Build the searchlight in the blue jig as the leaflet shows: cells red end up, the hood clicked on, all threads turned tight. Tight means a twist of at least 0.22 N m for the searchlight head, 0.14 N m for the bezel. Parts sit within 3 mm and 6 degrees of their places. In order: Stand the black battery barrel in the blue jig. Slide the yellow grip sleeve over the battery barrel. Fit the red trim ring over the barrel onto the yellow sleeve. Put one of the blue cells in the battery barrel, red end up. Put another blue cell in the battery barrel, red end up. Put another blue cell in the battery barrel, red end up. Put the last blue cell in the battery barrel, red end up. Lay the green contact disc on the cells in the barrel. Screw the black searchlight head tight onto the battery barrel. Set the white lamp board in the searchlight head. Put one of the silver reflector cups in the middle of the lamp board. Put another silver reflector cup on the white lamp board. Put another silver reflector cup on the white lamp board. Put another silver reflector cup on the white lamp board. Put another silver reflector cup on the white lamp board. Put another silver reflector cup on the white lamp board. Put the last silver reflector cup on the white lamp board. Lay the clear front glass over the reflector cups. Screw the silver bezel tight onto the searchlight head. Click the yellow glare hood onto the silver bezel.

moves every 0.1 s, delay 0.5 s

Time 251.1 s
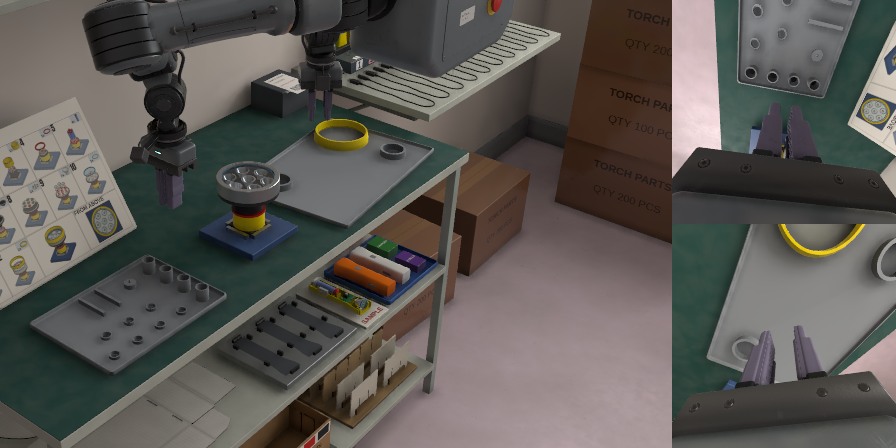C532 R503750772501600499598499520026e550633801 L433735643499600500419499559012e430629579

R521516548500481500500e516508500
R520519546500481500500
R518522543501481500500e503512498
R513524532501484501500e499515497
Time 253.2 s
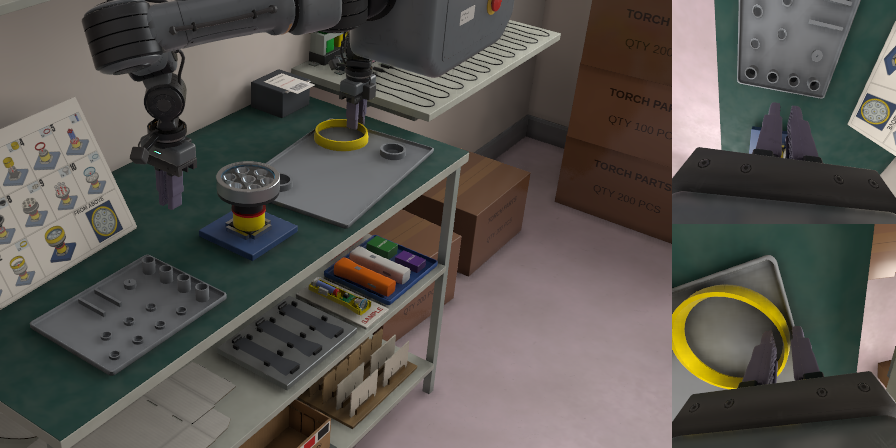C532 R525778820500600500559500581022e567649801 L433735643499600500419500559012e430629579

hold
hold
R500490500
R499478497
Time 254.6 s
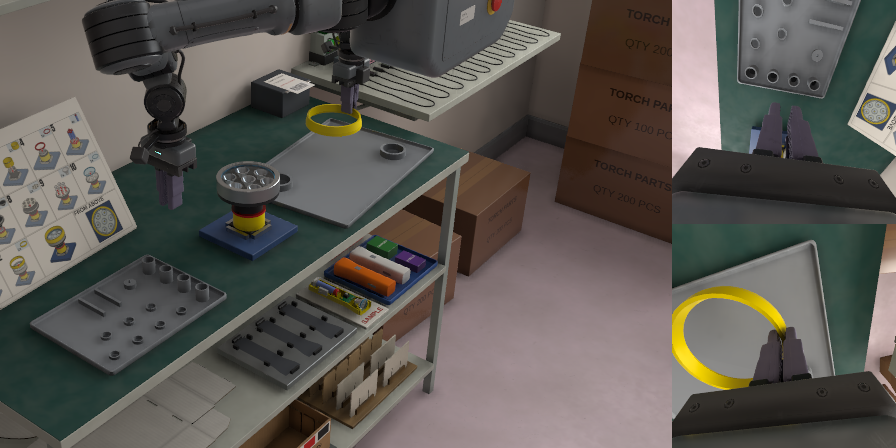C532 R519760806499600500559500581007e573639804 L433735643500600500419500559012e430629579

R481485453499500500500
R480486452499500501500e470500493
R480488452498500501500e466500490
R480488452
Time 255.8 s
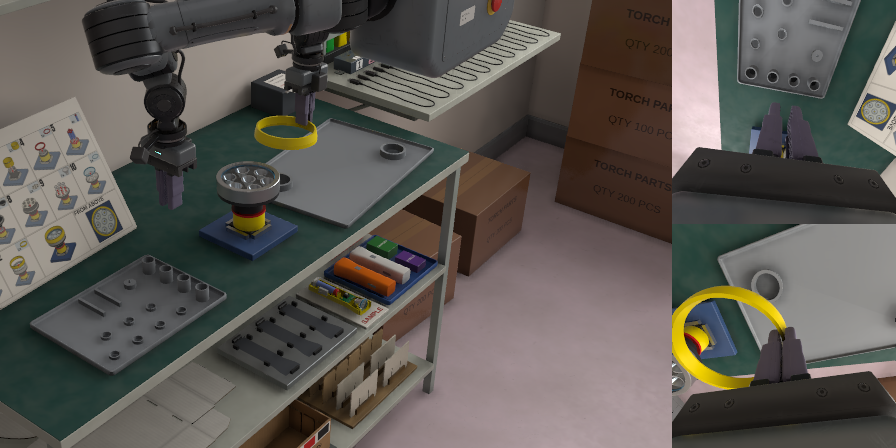C532 R492740744497600495559505580006e539639795 L433735643499600500419500559012e430629579

R485506463499500501500
R490510475
R495507488
R499503496499499500500
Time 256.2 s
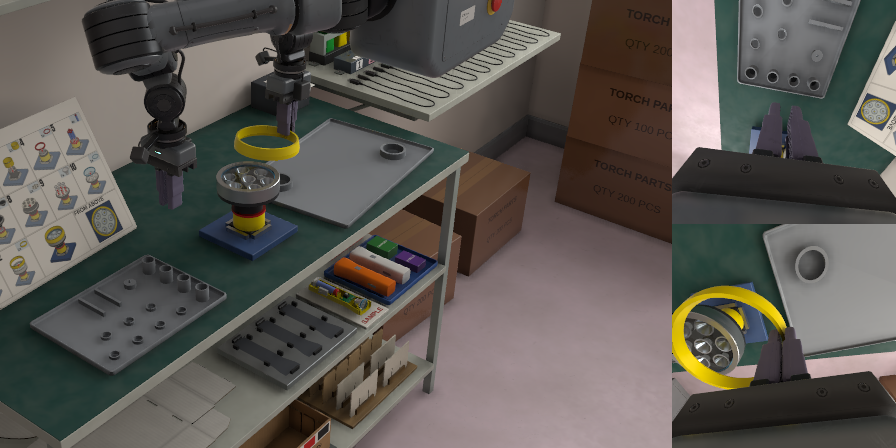C532 R482737723496600494559507580006e522641784 L433735643499600500419500559012e430629579

hold
hold
R500505500
R500509500501501500500
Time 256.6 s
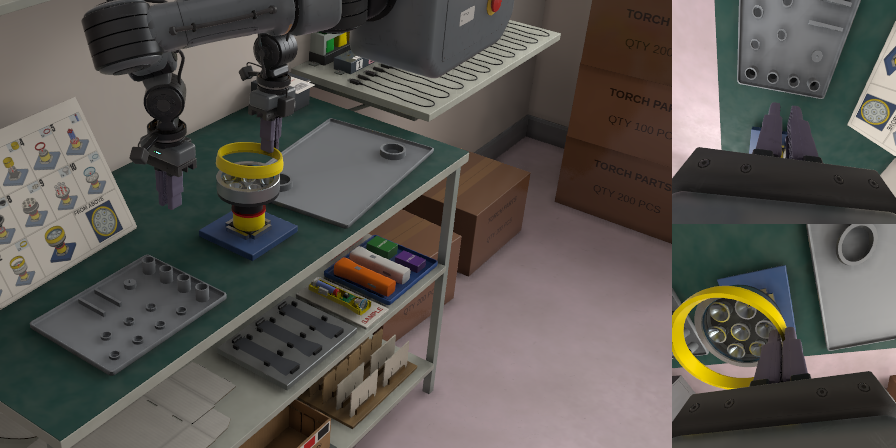C532 R475739706495600493559508580006e511644772 L433735643499600500419500559012e430629579

R500509500
R499506499 L501499502
R499503499 L506496510
R499501498501500500500 L512492520
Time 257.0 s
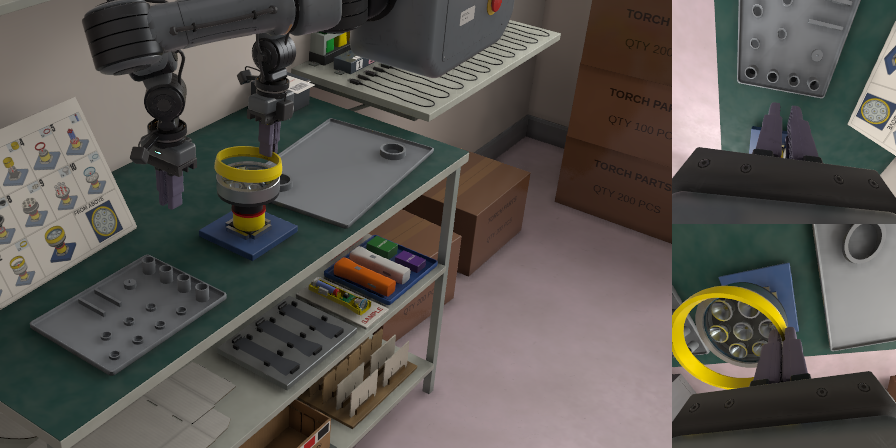C532 R475740705496600492559509581006e511645771 L433735643500600500419500559012e430629579

R499501498503500498500 L518494531
R499501498505500497500 L523497539
R499501499504500497500 L526500542
R500503500502500498500 L526503542e486506555
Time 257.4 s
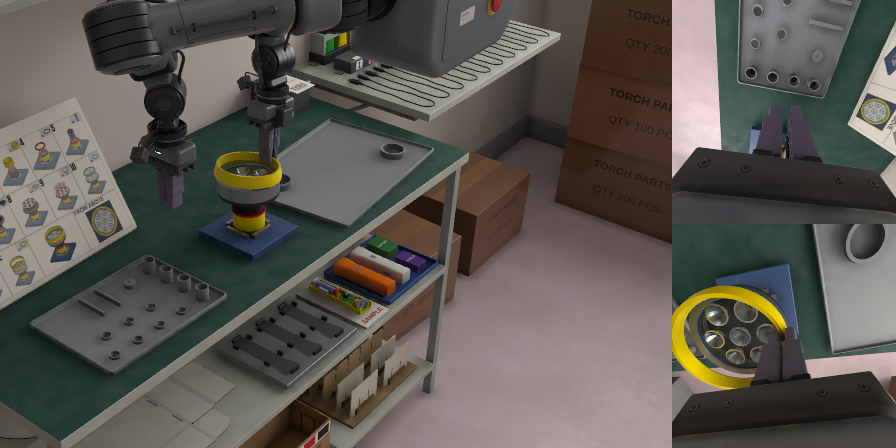C532 R475743705496600493559508580006e511647770 L434735643500600500419500559012e430629579

R500503500501500499500 L525507541
L523509539
L519513530
L512514520
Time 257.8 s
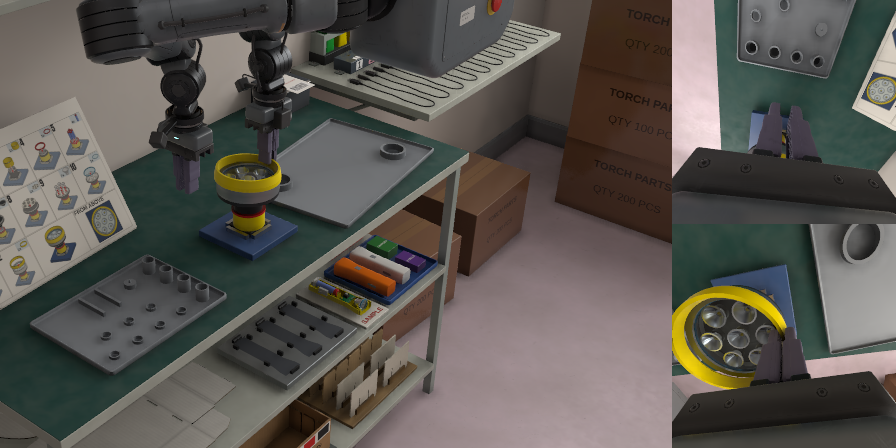C532 R475744705499600498559502580006e508647766 L441733656499600500419499559012e425630593

L506509509
hold
hold
hold
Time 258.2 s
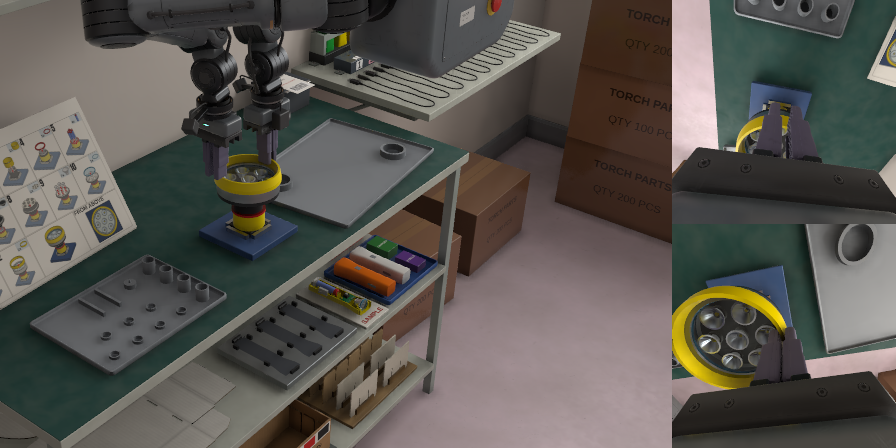C532 R475744705501600500559499581006e506647764 L453736673499600500419500559012e421634616

hold
hold
hold
L499500499
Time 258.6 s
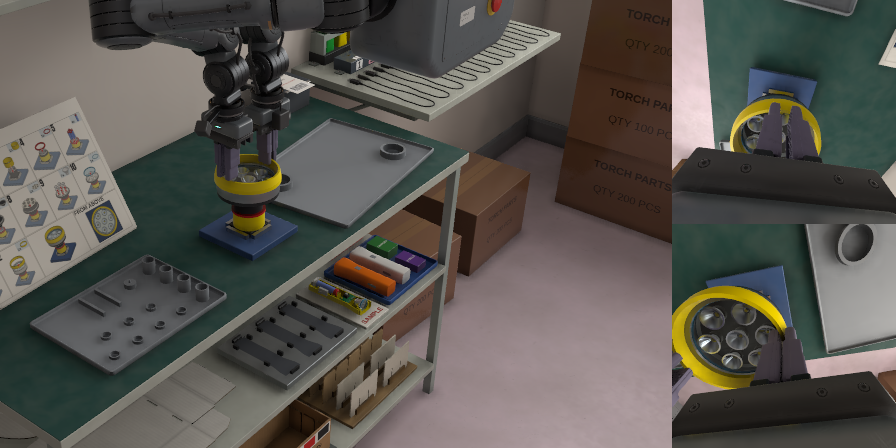C532 R475744705501600500559499581006e506647764 L456739679499600500419500559012e421638624

hold
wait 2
R500501499e498495499 L501503499
Re497493498 L502506499
R500502499 L502507499
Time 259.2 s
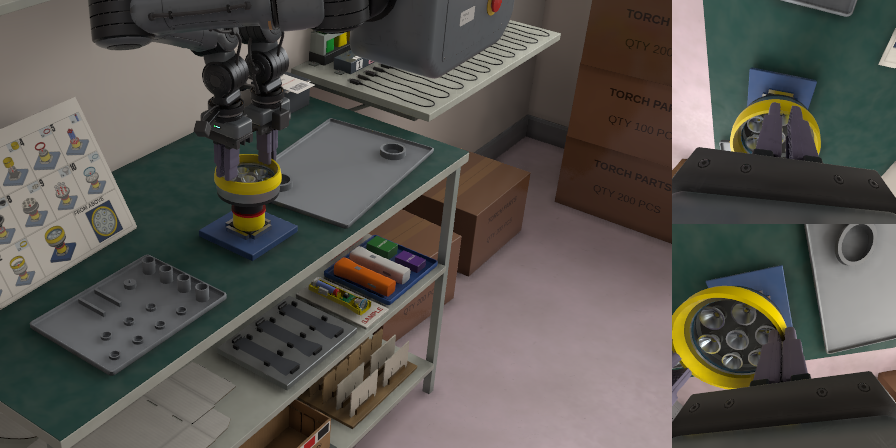C532 R475744705501600500559499581006e506647764 L456739679499600500419500559012e421638623

R500505499e497496497 L500506500
R500507499 L500505500
R500509499 L500507500
hold
R500508499
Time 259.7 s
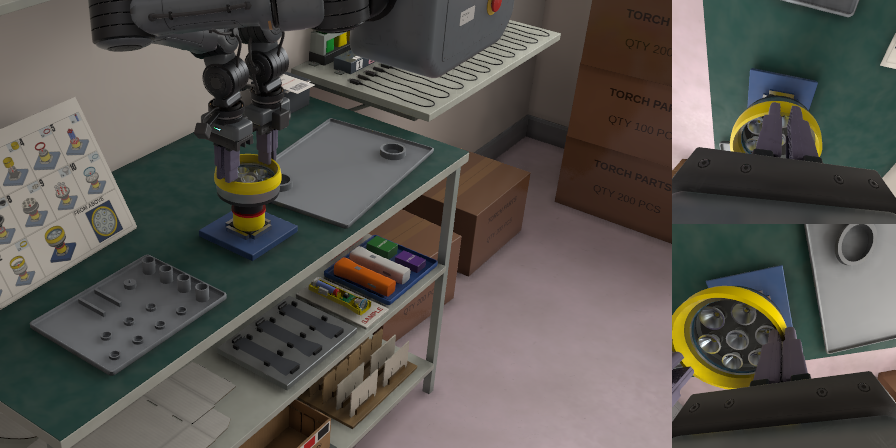C532 R475744705501600500559499581006e506645763 L457741679500600500419500559012e421638623

hold
hold
R500504499 L499503499
R500500499 L499500500
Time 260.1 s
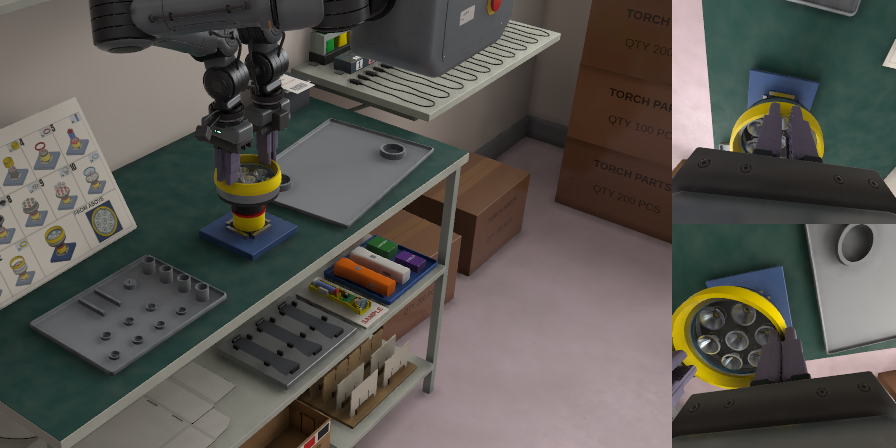C532 R475744705501600501559499581006e505643763 L457742679500600500419500559012e421639624

R500497499 L498496500
R500495499 L498492500
L499490500
R500497502 L500490501
L500494501
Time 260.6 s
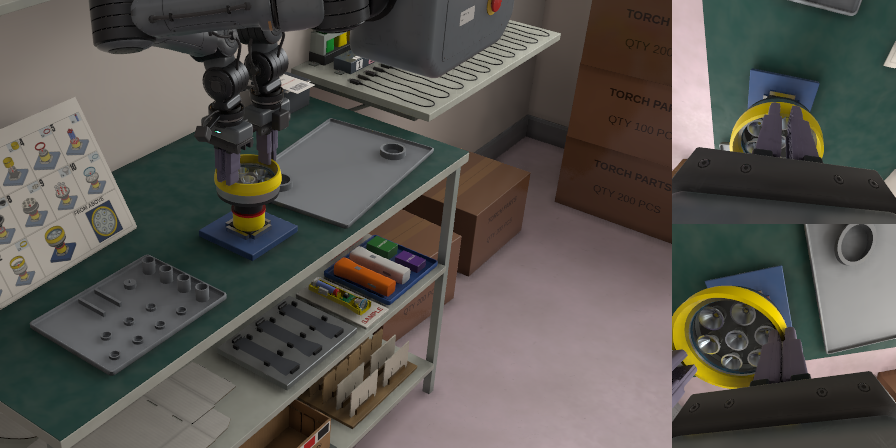C532 R475744705501600501559499581006e505643763 L457742679500600500419500559012e421639623

hold
hold
hold
hold
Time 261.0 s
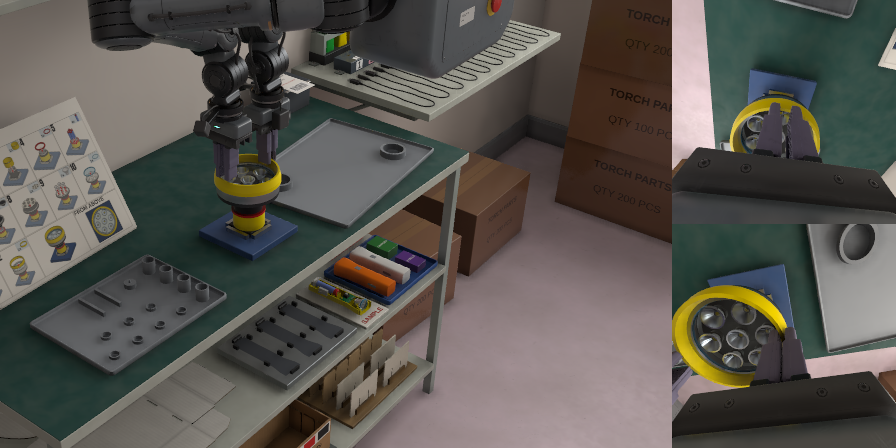C532 R475743704501600500559500581006e505643763 L456739678499600500419500559012e421638623

L501501501
L501501502
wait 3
R500499502
R500500502
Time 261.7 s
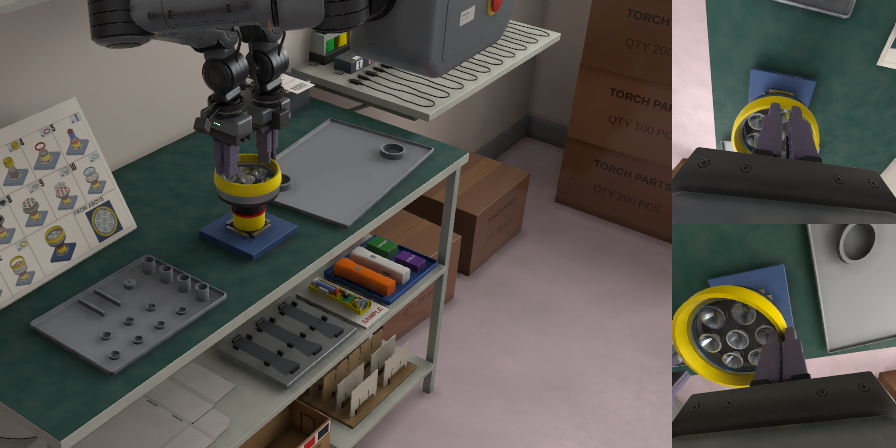C532 R475743704501600500559500581006e505643763 L456738679499600500419500559012e421637623

R500501502
R500502502501500500516
hold
hold
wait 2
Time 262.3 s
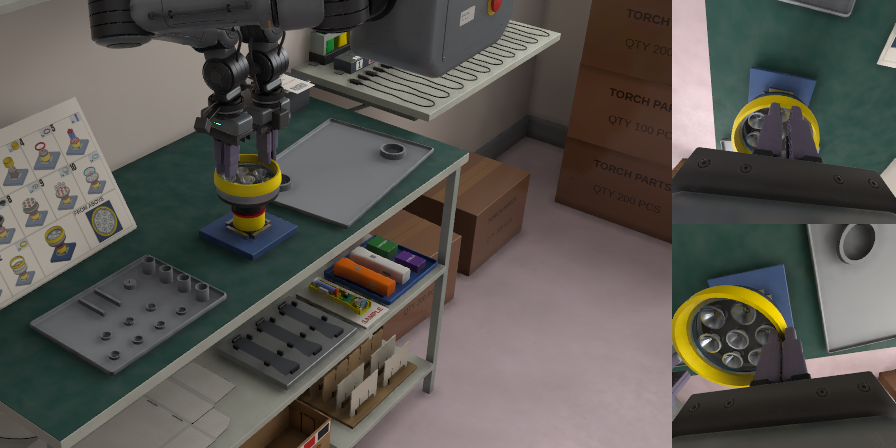C532 R475743704501600500559500581006e505643763 L456738679499600500419500559012e421637623

hold
R501498500 L500499500
R500489500 L500495500e499495500
R501478501 L499490499e499492499
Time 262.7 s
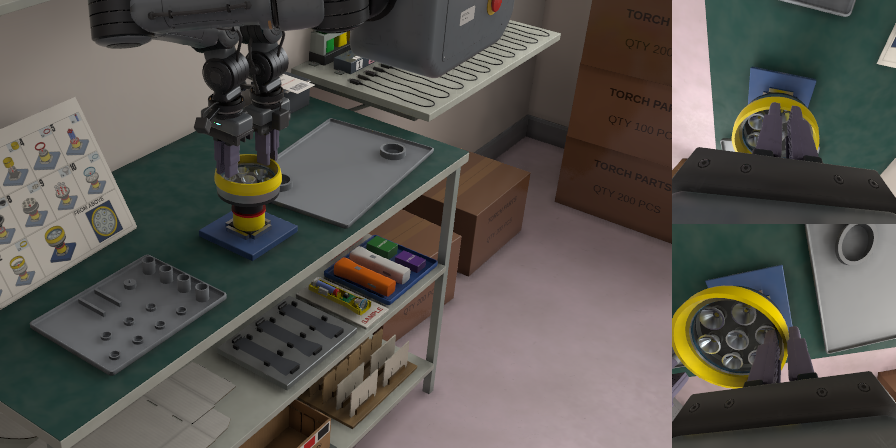C532 R475744705501600500559499581021e505643763 L456738679499600500419500559012e421637623

R506474509e503479513 L494486492e498488488
R513476519500500500540e507470520 L488484483500500500540
R518482527500500500540e514473527 L482486474500500500540
R521487531500500500540 L479490469500500499540
